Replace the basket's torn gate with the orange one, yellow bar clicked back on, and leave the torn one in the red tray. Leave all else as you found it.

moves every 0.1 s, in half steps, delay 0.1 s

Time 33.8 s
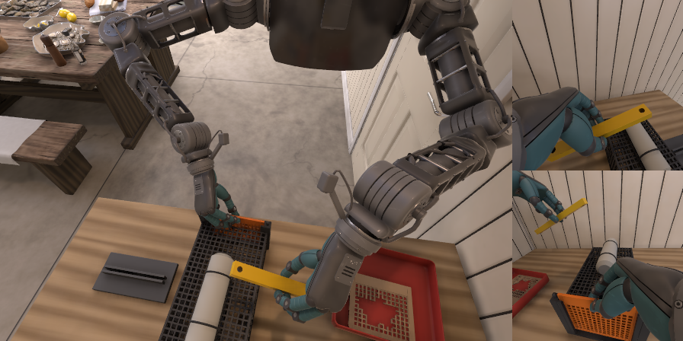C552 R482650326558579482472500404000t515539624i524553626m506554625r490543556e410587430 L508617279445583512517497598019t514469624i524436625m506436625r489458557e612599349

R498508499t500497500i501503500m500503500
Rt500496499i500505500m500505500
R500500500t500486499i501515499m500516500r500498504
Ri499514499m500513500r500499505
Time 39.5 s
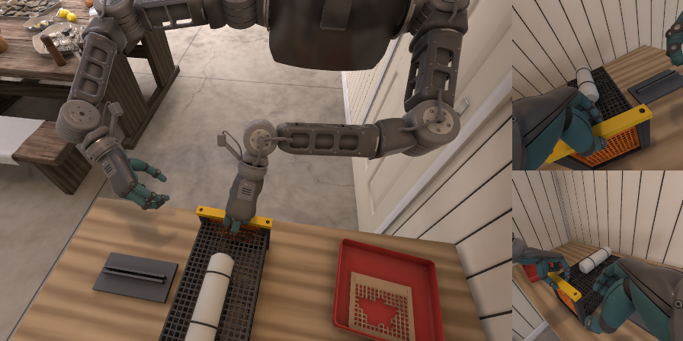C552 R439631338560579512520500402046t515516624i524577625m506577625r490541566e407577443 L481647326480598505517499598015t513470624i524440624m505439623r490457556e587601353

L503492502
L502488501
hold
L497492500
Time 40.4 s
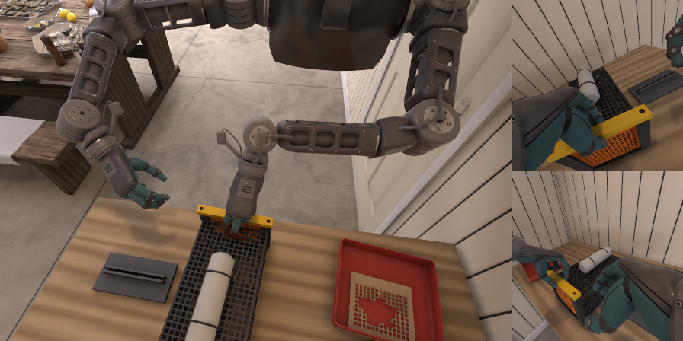C552 R439631338560579512520500402046t515516624i524577625m506577625r490541566e407576443 L482645327481598505517498599017t513471624i524439624m505438624r490457556e587601353

L500500500500498500500t500503500i501497500m500497500
L498496499t500504499i501495500m500495500
L501492498t501516499i500482500m500482500r500502504
L503478500t502529499i500474501m501474501r500501505
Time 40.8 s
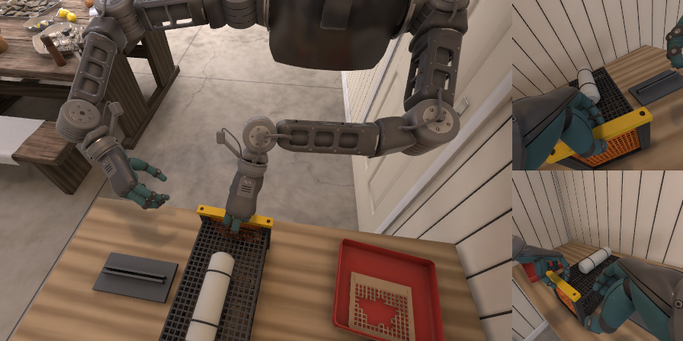C552 R439631338560579512520500402046t515516624i524577625m506577625r490541566e407576443 L482644326481598505516498599039t513481624i525427625m505426624r490458558e587601353

L506464502500502503500t502521500i499479501m501480501r500501505
L512452504502502511500t501510500r500501505e529486487
L524446505503502520500r500501505
L534444508505504526500r500501504
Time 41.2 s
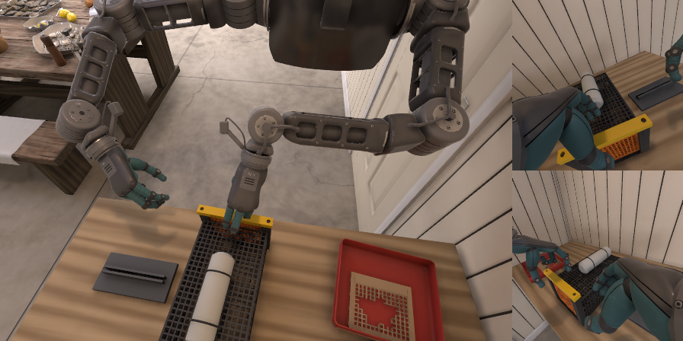C552 R439631338560579512520500402046t515516624i524577625m506577625r490541566e407576443 L484635327474596506518499598071t515497624i524411626m506411625r490459564e593598351

L539446511506504532500t500499500
L539450511505504534500
L536454509505504531500
L527466507505504524500
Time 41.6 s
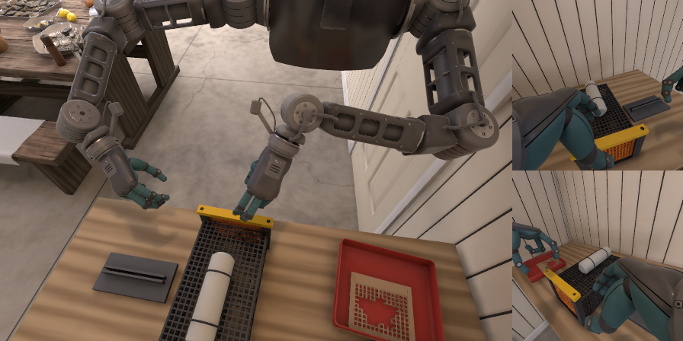C552 R439631338560579512520500402046t515516624i524577625m506577625r490541566e407576443 L491624330453588510521500598070t515496624i524411626m506411625r490459566e609602351

L516476505503502517500
L508490503
L502496501
L500500500
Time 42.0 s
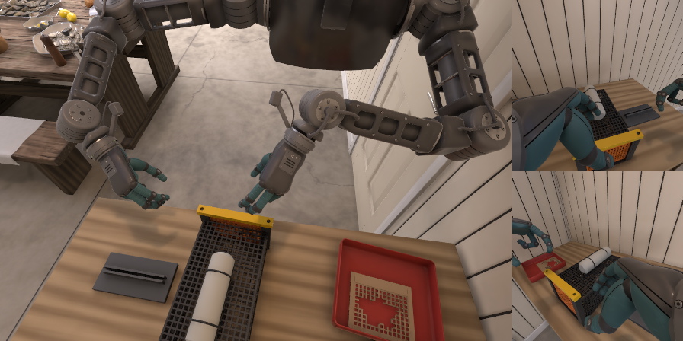C552 R439631338560579512520500402046t515516624i524577625m506577625r490541566e407576443 L493620330447584512522500598070t515496624i524411626m506411625r490459566e614604351

hold
hold
hold
hold
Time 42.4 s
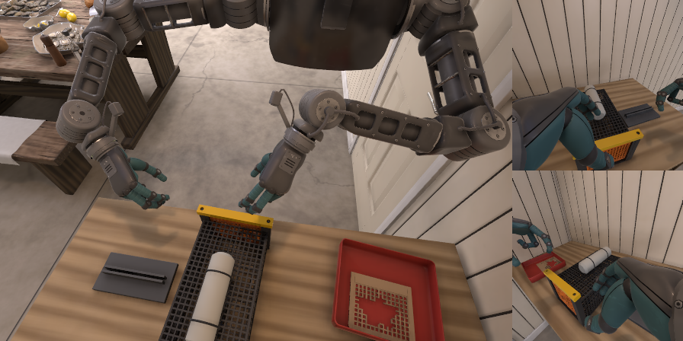C552 R439631338560579512520500402046t515516624i524577625m506577625r490541566e407576443 L493620330447584512522500598070t515496624i524411626m506411625r490459566e614604351

hold
hold
hold
hold
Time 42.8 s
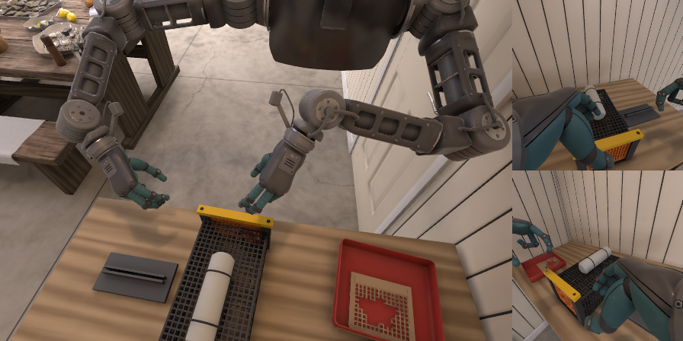C552 R439631338560579512520500402046t515516624i524577625m506577625r490541566e407576443 L493621330447584512522500598070t515496624i524411626m506411625r490459566e614604351

done
